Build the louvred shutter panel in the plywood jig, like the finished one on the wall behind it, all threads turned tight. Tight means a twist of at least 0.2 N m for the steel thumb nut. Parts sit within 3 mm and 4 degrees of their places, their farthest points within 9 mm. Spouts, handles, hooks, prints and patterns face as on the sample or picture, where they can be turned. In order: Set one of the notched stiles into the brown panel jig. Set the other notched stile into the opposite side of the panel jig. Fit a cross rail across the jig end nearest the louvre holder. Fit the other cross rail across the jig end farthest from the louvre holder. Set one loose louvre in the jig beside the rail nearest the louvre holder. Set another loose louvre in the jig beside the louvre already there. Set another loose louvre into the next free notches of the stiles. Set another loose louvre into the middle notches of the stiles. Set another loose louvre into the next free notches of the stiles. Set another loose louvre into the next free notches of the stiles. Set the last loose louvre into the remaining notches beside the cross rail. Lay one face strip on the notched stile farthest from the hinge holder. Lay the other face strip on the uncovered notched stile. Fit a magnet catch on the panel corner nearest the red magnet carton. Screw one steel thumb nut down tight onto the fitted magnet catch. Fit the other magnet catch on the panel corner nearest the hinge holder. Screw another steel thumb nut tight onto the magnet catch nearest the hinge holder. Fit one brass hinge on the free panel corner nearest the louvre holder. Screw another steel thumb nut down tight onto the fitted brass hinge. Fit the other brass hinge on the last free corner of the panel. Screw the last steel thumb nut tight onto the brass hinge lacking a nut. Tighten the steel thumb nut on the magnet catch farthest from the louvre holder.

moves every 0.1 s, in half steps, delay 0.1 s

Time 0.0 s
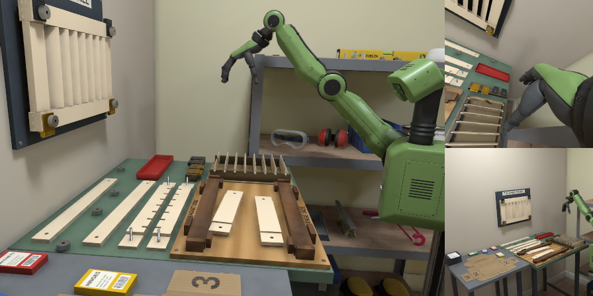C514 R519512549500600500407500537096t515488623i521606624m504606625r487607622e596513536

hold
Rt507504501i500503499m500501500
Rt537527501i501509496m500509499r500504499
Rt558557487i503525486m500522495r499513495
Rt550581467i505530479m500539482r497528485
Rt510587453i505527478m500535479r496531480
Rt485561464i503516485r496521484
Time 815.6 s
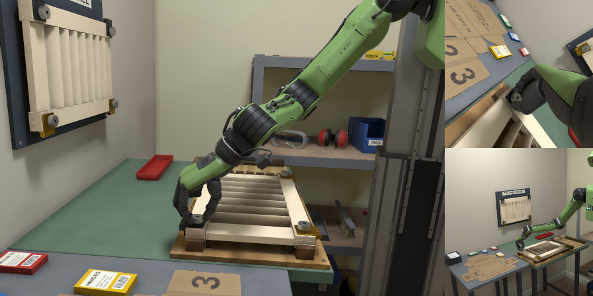C514 R491577411495598520402499480017t516529624i524560625m506560625r490541562e553522472

Rt502531487i497485493m499483491
Rt501524492i498488496m500486494r500501497
Rt501522492i498489496m500487494
Rt501524491m499486493r500501498
Rt502528489i498487495m499484492r500501498
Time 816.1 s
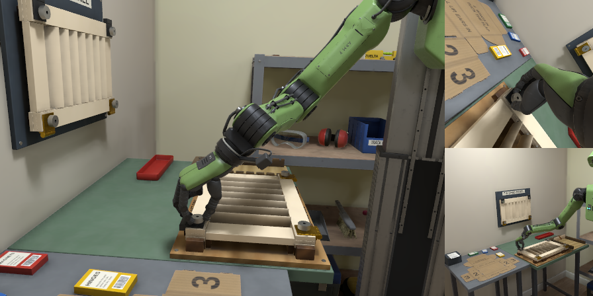C514 R491577411495598520402499480017t516529624i523560625m506560625r490541557e553522472

Rt502531487i498485494m500483491
Rt501524492i498489496m500486494r499501499
R502500501500502500500t501522492
R502502501496508499500t501526490i498488495m499485492
R499502502494514498500t502529488i498486494m500483491
R501502504490522499500t503532486i497485494m500481490
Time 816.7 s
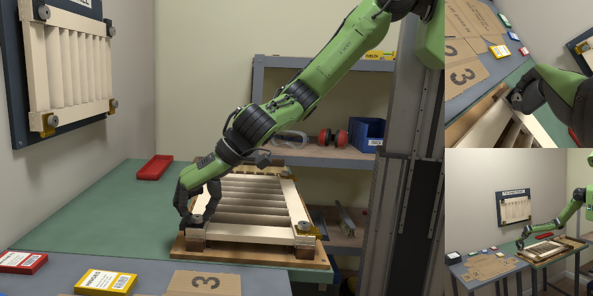C514 R491577411496598519402499482016t515529624i524560625m506561625r489543556e553522472

R501502503488526498500
R501502503488528498500
R501502503485530500500
R503504505485530500500
R503504505485530500500t508532487i498487495m494479490
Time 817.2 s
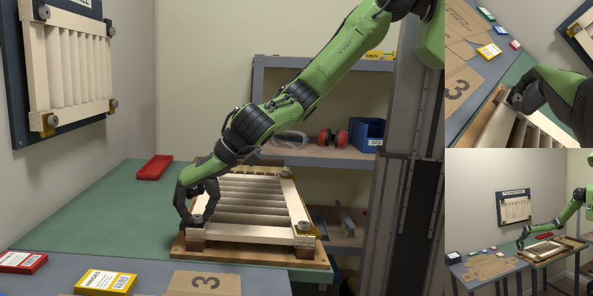C514 R491577411500600508400499505016t512529623i523559624m511561625r489543556e553522471

R502502507487530500500
R504502508487528502500t512532487m496478489
R503502505487522502500m501482490
R501502504491516501500
R501502504496510501500
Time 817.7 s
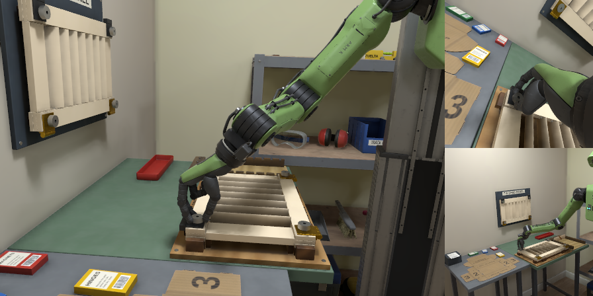C514 R492577411499600495404500529013t510531623i525559625m501559624r489543556e553522471

hold
Rt512530487i496485494
hold
R499502502500504500500
R499502502496514501500
R499502504489524501500t513530487i495484493m501482490
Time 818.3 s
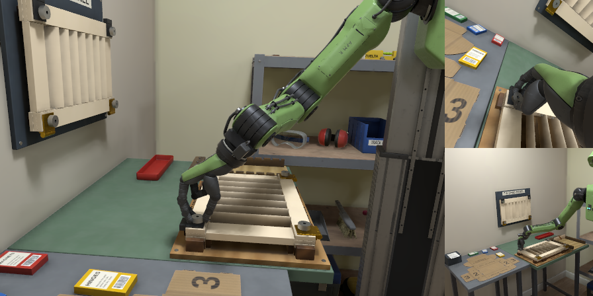C514 R492577411498600493406501533013t511531623i526559625m504560625r489543556e553522471

R499502504489530501500
R499502504492530499500
R499502502494520498500
R501502503498508499500t514531486m502483491
hold
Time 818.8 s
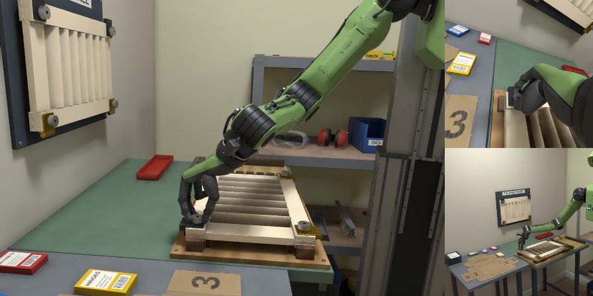C514 R491578411496599486415504552013t511531623i525559625m503559624r489543556e553522469

hold
R498500499500500500500i495483492m505485493
R498500499
hold
hold
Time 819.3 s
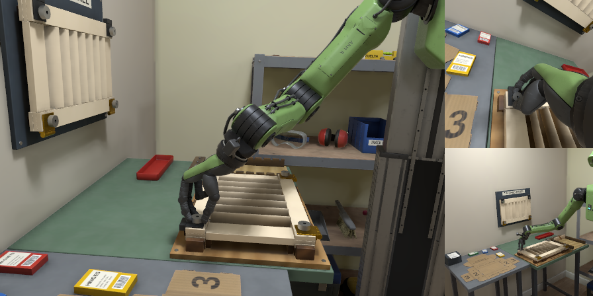C514 R492578411496599486415504552013t514531623i526560625m503558624r489543556e553523469

Ri494481492
hold
hold
Rt508530489i499482493m500488494
Rt504514496i500492497m500494497
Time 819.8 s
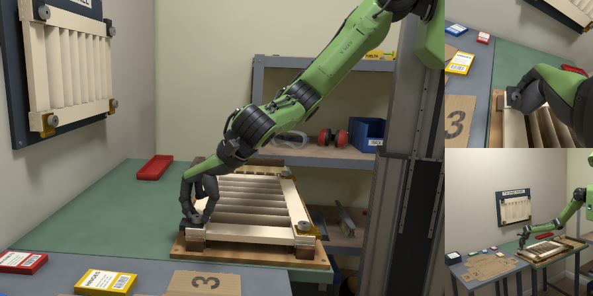C514 R492578412496599487415504552015t516530623i521562625m505557623r489543556e553523469

Rt500499500i500501500m500501500
Rt500499500i499502500m500502500
Rt501498500i499503500m500503500
Rt501497499i499504500m500504500
Rt501493500i500508500m500511501r500499503
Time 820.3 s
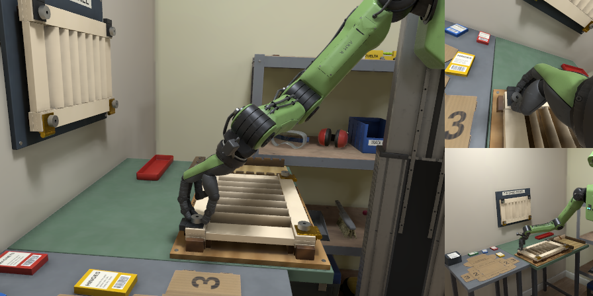C514 R492578412496599486415504553021t516527624i522564625m505560623r489543556e553523469

Rt500495500i502509500m501513501r501498506
Rt499498501i502509501m502513502r501497507
Ri503507501m502509502r500499506
Ri502504500m502507502r500500504
Rr500500503
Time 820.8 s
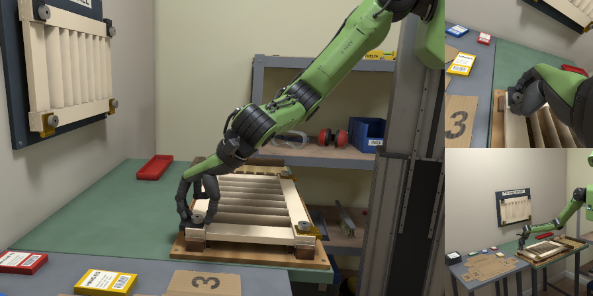C514 R492577411496599486415504552037t515522624i524575626m506573624r490540564e553522469

Ri500496500m501504502
Ri499495500
Rm500502502
Rt500501500m500502501
R498504499502496501500t500502500i500499500m499500500
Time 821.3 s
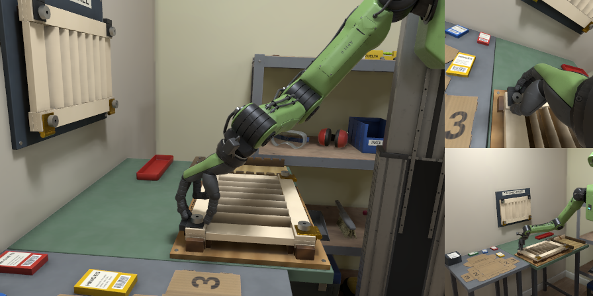C514 R492577411496599486415504552036t515522624i524572625m507574625r490540566e553522469

R498504499504490501500t500509498i499495499m499496499r500500499
R498502499506482500500t501518495i499491498m499491497r500500497
R499502497511472499500t502522494i499489498m500489497
R499500497515468499500t501516495i499493498m500493498r500500497
R496498499515468499500t499494502i501506502m500504503r500500503
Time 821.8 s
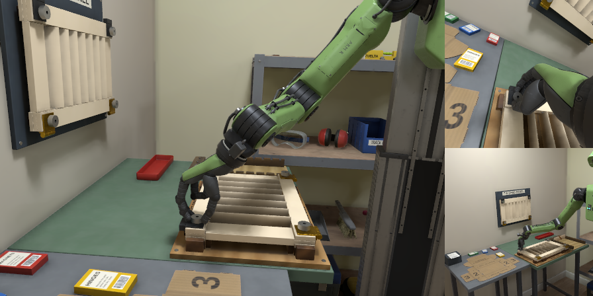C514 R492577411498600492407501538019t516531623i523564624m506564623r490540563e553522470

R494500498516468497500t499491502i501506501m500506503
R494500498518468497500t498491502i501507502m500506503
R499500497517468499500t499496501i500503501m500502501
R501500496515468499500t500501500
R501502496515468500500i500501500m500499499
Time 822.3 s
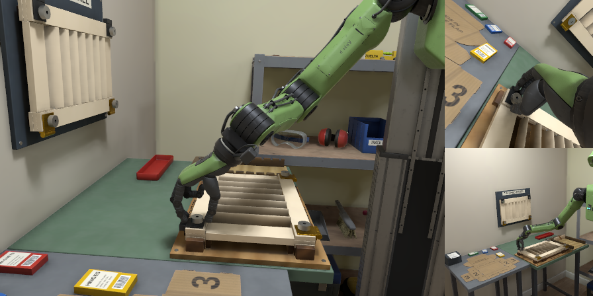C514 R491577411500600507400499509033t515522625i524570626m506570626r490540566e552522470

R501504496515468500500
R501504496513472500500i500500499
R501504496510478501500
R503504497506486500500i501499500
hold
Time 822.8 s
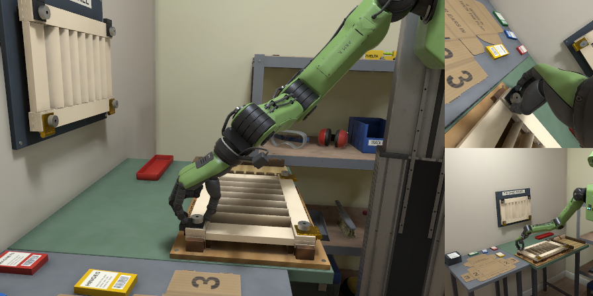C514 R491577411496598518401499484031t515524625i523570625m506569625r490540566e553522472

hold
Rt500503500i500499500m500499500
R501506498t500506500i500495500m500495500
Rt500506500
Rt500501499i500495500m500495500
Ri500495500m500495500
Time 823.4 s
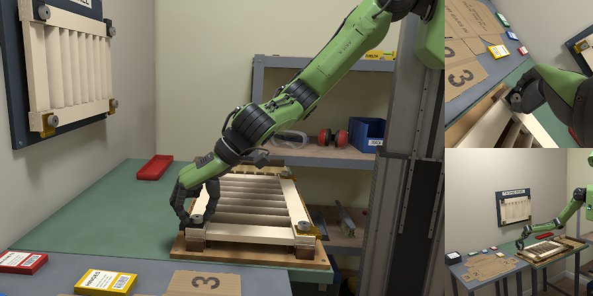C514 R491577411496598519401499483025t515527625i524567625m506566625r490540566e553522472

Ri500495500m500495500
Ri500494500m500495500
Rt501501500i500494500m500495500
Ri500494500m500499500
Ri500493499m500500499
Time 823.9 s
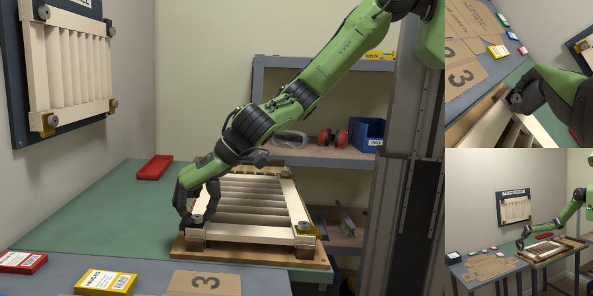C514 R491577411496598519402499483020t515525624i524561626m506560626r490540566e553522472

Rt501509498i499495498m500496498
Rt502523494i498490496m499489495r500500497
Rt504534487i497484493m499483492
R504504501498502499500t505537485i497482492m499483491r500500497
R502504501496508499500i496481492m499483492r500500497
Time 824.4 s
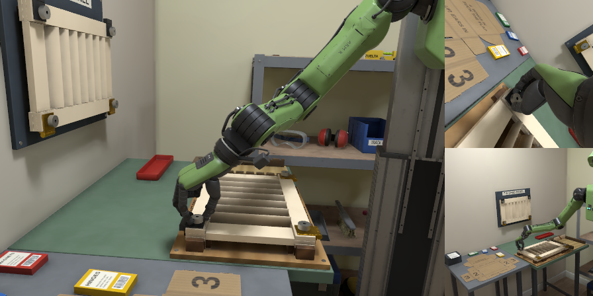C514 R491577411496598518401499483016t514527624i525559625m506557625r490540564e553522472

R502504501494516498500r500500497
R502504501490526499500i495481492r500500497
R499506502486532498500t506535485i495479491m504489494r500501497
R499504502484534499500
R499504502484534499500r500501497
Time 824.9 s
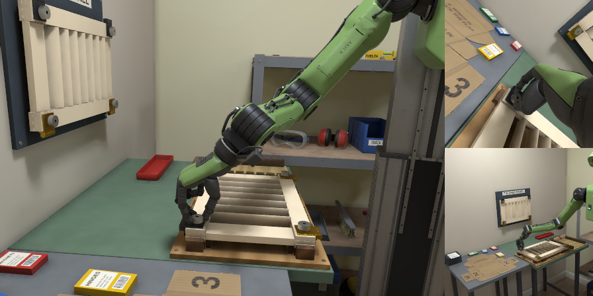C514 R491577411499600510400499503013t511529624i521561626m503554624r490541559e553522471

R500504500485528500500
R499504496489520501500i503478491m500491496r500501498
R500502494494512500500
hold
Rt512530487i498477490m500497498r500501499
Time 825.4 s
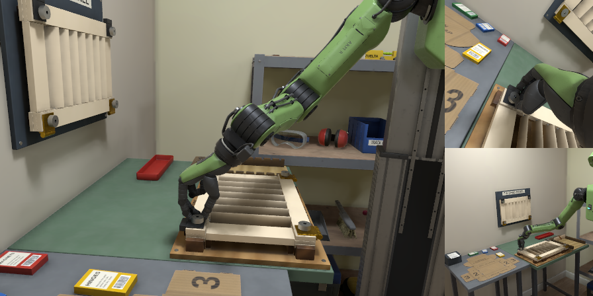C514 R491578413500600501402499522004t509534622i522559626m505546621r490542556e553522471

Rt512528488i497478490m500495496
R499502485498500499500
R500502485492510499500
R501502484485520501500
R501502484482524503500t511529487m500498499
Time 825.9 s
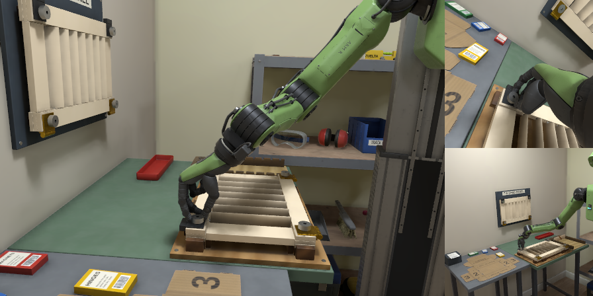C514 R491578414499600499404500528003t511533623i528558625m505544619r490543555e553522471

R500502485482526503500
R499502485485526501500t513529487i491478489
R498502487487526500500
R498500487492516499500t516528488i491477489
R496500486496506501500
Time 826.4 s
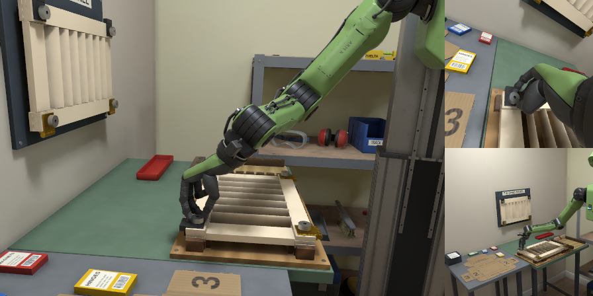C514 R492578413496599488413503549000t507536621i526558625m504544619r490543555e553522470

Rt519526488i493476488
hold
R499502497500500500500t520526488
Rt521527487m501496497
hold
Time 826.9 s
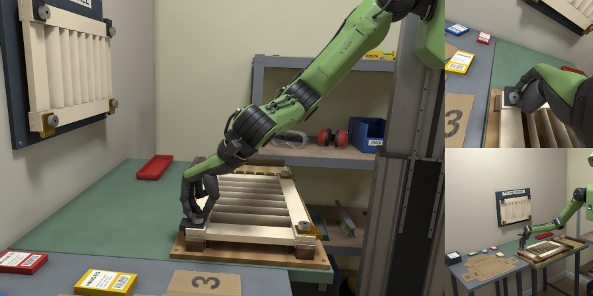C514 R492578414495599488413502550001t509536622i524558625m505544619r490543555e553522471

hold
R499502497500500500500t519527487m499497498
hold
hold
Rm499497498
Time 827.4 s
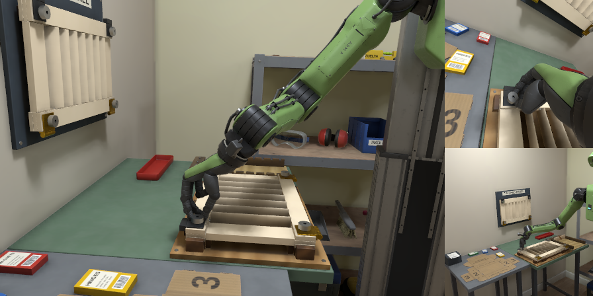C514 R492578414495599488413502550001t510535622i524559625m507545620r490543555e553522472

Rt518525488i496478490
Rt510512496i498488496m499499499
Rt498499500i501502501m500501500
R493500489t496497500i503505501m501504501
Rt497496500i502506501m501504501
R497500491t499496499i502506500m501505500
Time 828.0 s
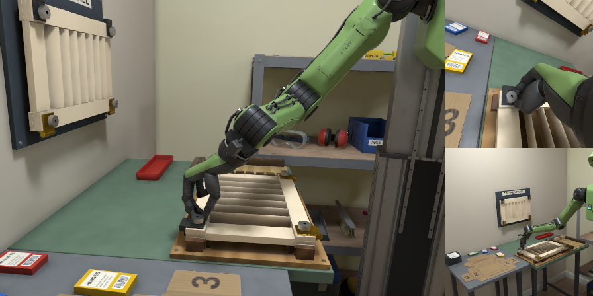C514 R492578415496599489413502550004t511533622i522558625m506546620r490543555e553522472

Rt502491501i501510500m502514502r500499503
R501502498t505487502i500514500m502519504r500499505
Rt506487502i500514500m500520504r500499505
Rt503495501i500512500m499513503r500499506
R497502501t501502500i500509500m498505501r500499505
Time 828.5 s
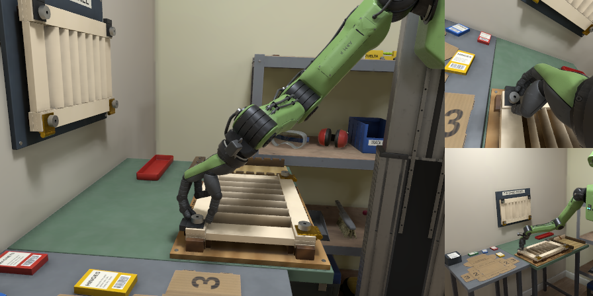C514 R492578413495599488413502550034t514519624i524570625m509567624r490542560e553522471

Rt500505501r500499504
Ri500502501r500499503
Rt500502500i500500501
Ri500499501
Rt500501500i500501501
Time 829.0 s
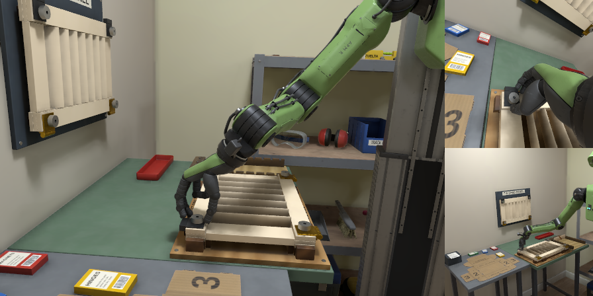C514 R492577413495599488413502550037t515522625i524577625m507572625r490540566e553522471

R499502496501496498500t500502500i500496500m500497500
R498500487501492498500i500495500
R499500485503484499500i500494500
R499500489509476499500i500499500m500500501
R500500494513472498500t500505499i500499500m500498500r500500499
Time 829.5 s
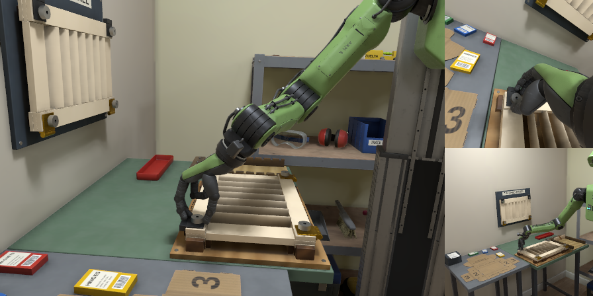C514 R491577412497599490409502542031t515524624i523571626m507569625r490540566e553522471

R499500496516470497500t499500500i500498500m500501500r500501500
R499500496515470499500t500499500m500501500r500501500
R499500497515470499500i500498500r500500501
R501500498515472499500t500499500
R501502496515472499500
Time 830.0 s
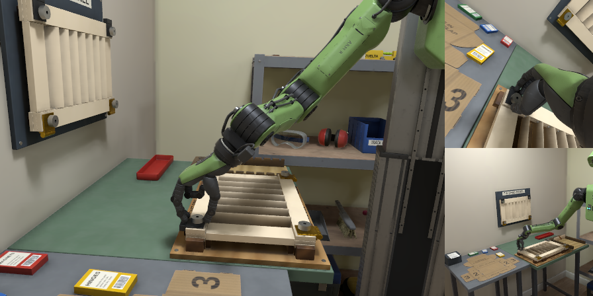C514 R491577411500600504401500515030t515524624i523570626m507570625r490540566e553522471

R501502496513474500500
R501502496508480501500r500500499
R501504498504488499500
hold
Ri501500500
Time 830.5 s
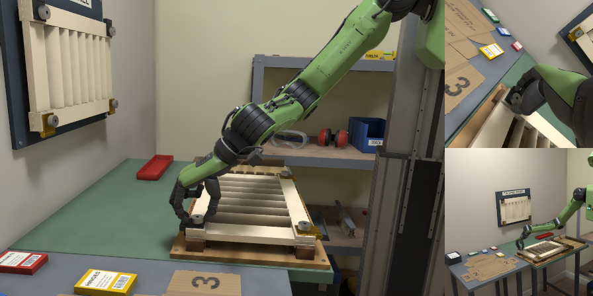C514 R491577411499599512400499497030t515524624i523569625m507570625r490540566e553522471

hold
Ri501499500m500499500
Rt500505500i500495500m500495500
hold
Rt500499500i500495500m500495500
Rt500499500i500495500m500495500
Ri500495500m500495500
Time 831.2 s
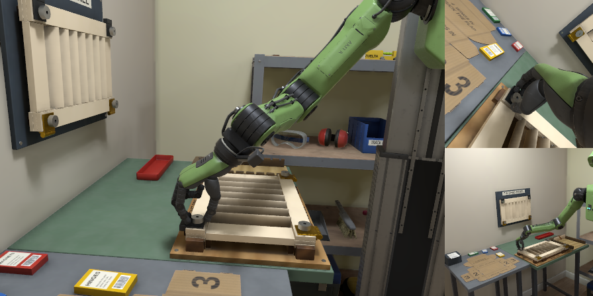C514 R491577411499599512400499497024t515525625i524564625m507564625r490540566e553522471

Ri500494500m500495500
Ri500494500m500495500
Rt500502500i500498500m500499500
R503504499t502517496i498493497m499494497r500500499
Rt503530490i497487494m499488493r500500497
Rt504537485i497482492m499483491
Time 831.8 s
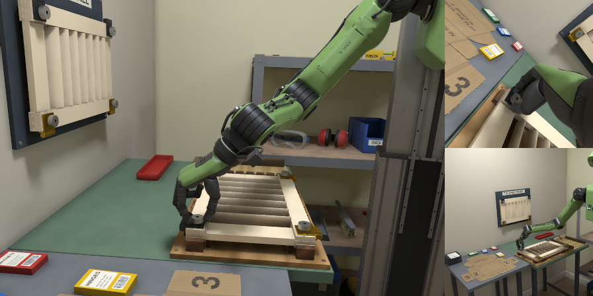C514 R491577411499599512400499497019t515525625i524560626m506559626r490540566e553522471

Rr500500497
Rt506536485i497481492m498483491r500500497
Rm497483491
R503502497498504499500t509534485r500500497
R502502494494512500500t509534485i493481492m500488493
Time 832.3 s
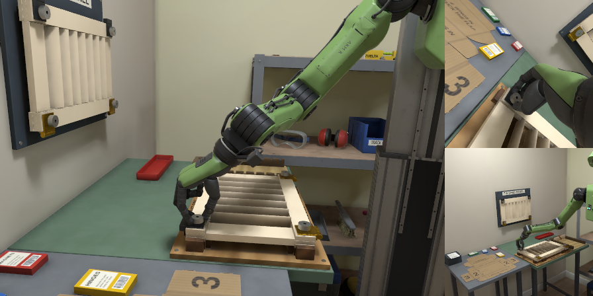C514 R491577412499599513400499498012t512529624i527558625m505555624r490540561e553522471

R502504494490520499500m499488494r500501497
R502504494485528500500
R501504496483532501500t511533486i493480491r500501498
R501504498480534502500
R501504498483532501500t515532486r500501499
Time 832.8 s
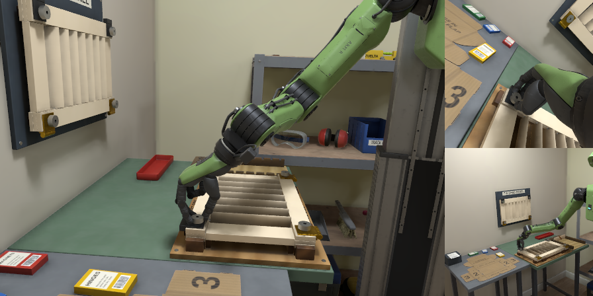C514 R491578412500600502401499517011t509531623i526558625m506555624r490541557e553522471

R501504498487524500500
R501504496491516501500
R501504498t518532486i495478490r500501499
hold
Rt519532486
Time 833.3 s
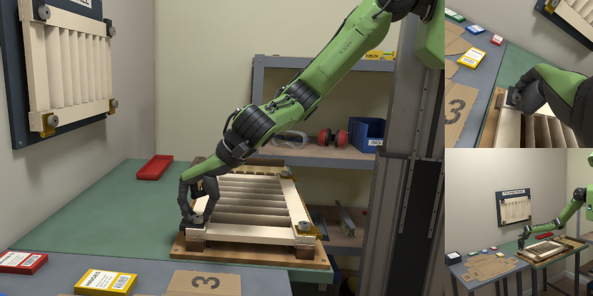C514 R491578412498600493406500534011t507531622i523560626m506555624r490543556e553522471

Ri503479491m500491495
R499504491496508499500
R499504491492516499500
R499504489489522501500
R499504489490526499500
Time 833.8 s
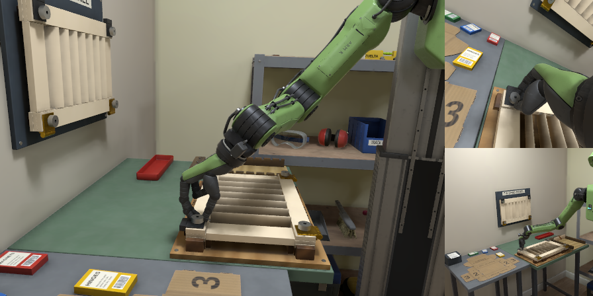C514 R492578413497600491408501539010t510532623i518560625m506553623r490543555e553522471

R499502489490528497500t517532486i501478491
R499502489492526498500
R497502489494520498500t510531487i503481493m499490495
R493502483496510499500
Rt509528487i503481493m499491497
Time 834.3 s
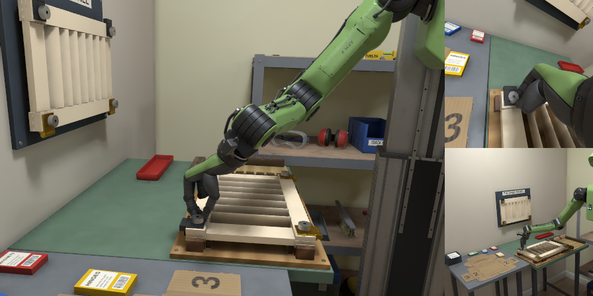C514 R492578414496599487419504558000t510537622i517557625m505548620r490543555e553523468

hold
R496504494500500500500
Ri494487494m497489493
R507500483t504524488i494488495m496485492
R507500483498498499500t504521490i494488495
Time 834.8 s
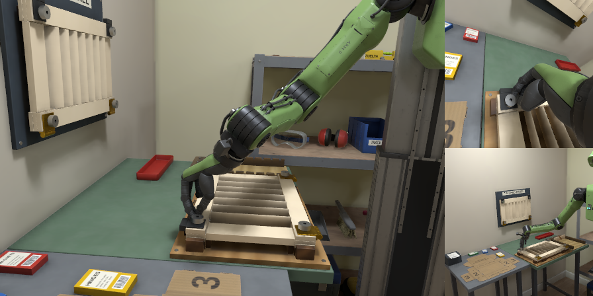C514 R491578416496599489420504560000t515547619i525548623m506551623r490543555e553522469

R505502485t503514493i494485494m501490496
Rm500495498
hold
R505504485t502511493i494483493m499495497
R501500496500500500500t502511493
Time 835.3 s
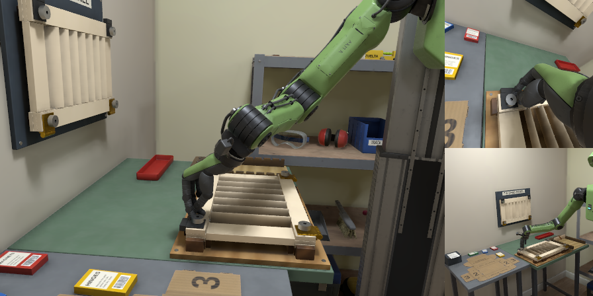C514 R491578415496599489420504560000t516557616i525551625m505540619r490543555e553522468

Rt501511492
Rt502512491
R502502494i497482492m498499498
Rt503512491
R501500498500500500500t503512492i499483493m498501499 B500500500
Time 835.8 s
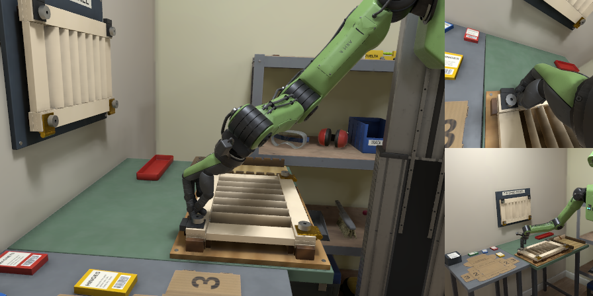C514 R491578415496599489420503560000t515554616i522551626m504537616r490543555e553522469

Rt504513492m499502501
Rt505514492m500504502
Rt506515491i502487494m502506503
Rt506515490m500510505
Ri502490495
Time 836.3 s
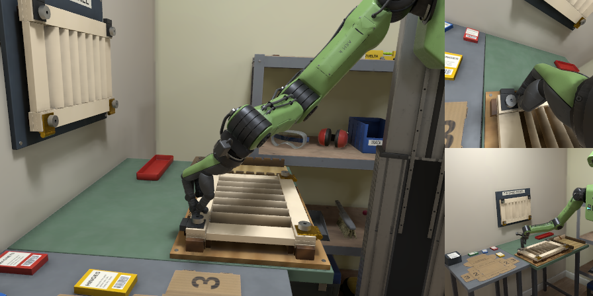C514 R491578416496599490420503560000t512549616i518546624m502533610r490543555e552522469

Rt506513492
Rt506510494
Rt505508495i505489496m496503500r500500501
Rt503496501i507497499m494514505r500499503
Rt500474508i507516504m494528511r500497507
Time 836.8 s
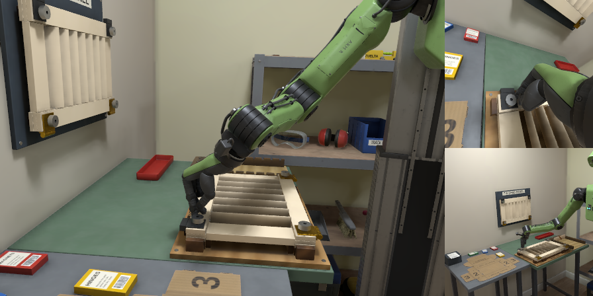C514 R491578416496599490420503560000t513553614i522548625m506537612r490543555e553522469

Rt497466509i503528505m498537512r500498506
Ri502528503m495529508r500499506
Rt501476505i500523500m499515503r500500505
Rt503473505i499517497m500504501
Rt505473505m502500501
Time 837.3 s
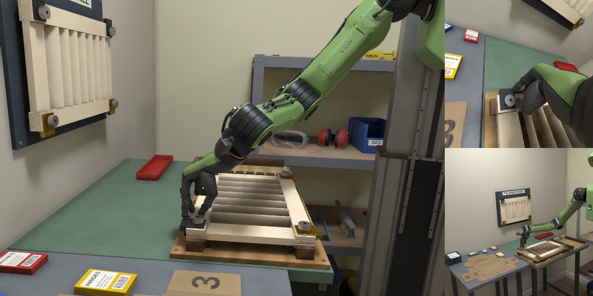C514 R491577416495599490420502560022t511536620i528572629m500574624r490540564e552522469

Rt506472505i499499499
Rt507471504i500496500m502498500
Rt509471504i499495500m502499500
Rt510470504m502499501
Rt511469504m502499501
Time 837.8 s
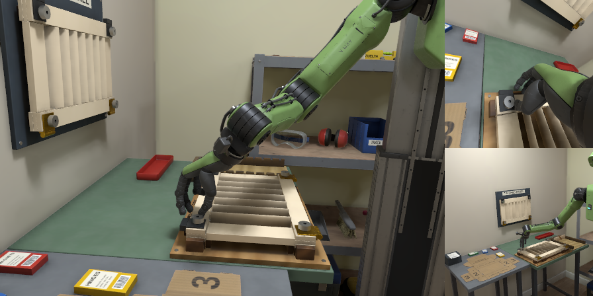C514 R491577416495599490420503560024t512534621i526574626m503573624r490541566e552522468

Rt512468504
Rt513467503i499499500m501499500
R504508487t514466503m501499500
R506508475496498499500t515465503m501499500
R506510468494496498500t516463502m501499500
R504510474499496497500t518460502
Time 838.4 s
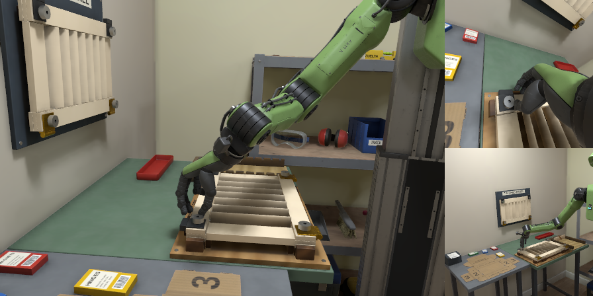C514 R491577416496599490420503560022t511535621i524572626m506572625r490541566e552522468

R504508482501498496500t521457502
R504508487503500497500t523455502
R506508489506500496500t522454501
R505506491506500496500t521453500
R506506494506500496500t520454500
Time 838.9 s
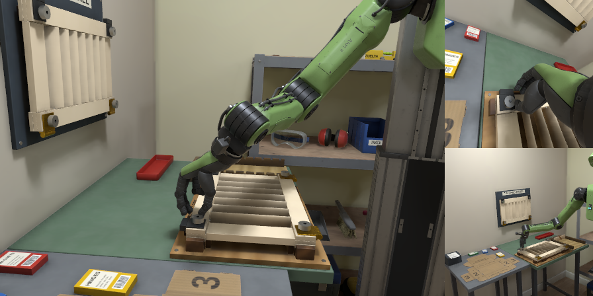C514 R490577416500600493419504559023t511534622i524572626m506571625r490541566e552521466

R506508494506500496500t518455499
R508508494506500496500
R509506497506500494500t517458498
R509504497508500494500t516460498
R508496494508500494500t514462498
